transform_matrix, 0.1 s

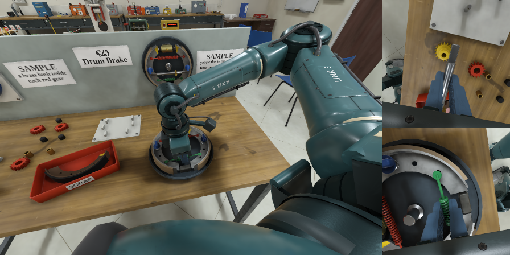R 351 -150 61, -3 -11 -99, -95 31 0, 11. L 544 392 154, 0 0 -100, 96 -30 0, 10. Base. Head -29 43. Camera 102 -40 436, 65 -35 -68, -48 -88 0
right matrix: -0.307 -0.951 -0.033 0.351 -0.945 0.309 -0.108 -0.150 0.113 -0.002 -0.994 0.061; gripper: 0.011
left matrix: 0.296 0.955 -0.004 0.544 0.955 -0.296 0.000 0.392 -0.001 -0.004 -1.000 0.154; gripper: 0.010
base: 0.000 0.000 0.000
head: -0.498 0.746

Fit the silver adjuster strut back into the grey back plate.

right matrix: -0.316 -0.948 -0.026 0.352 -0.944 0.317 -0.092 -0.151 0.096 -0.005 -0.995 0.057; gripper: 0.000
left matrix: 0.296 0.955 -0.004 0.544 0.955 -0.296 -0.001 0.392 -0.002 -0.004 -1.000 0.154; gripper: 0.000
head: -0.496 0.746
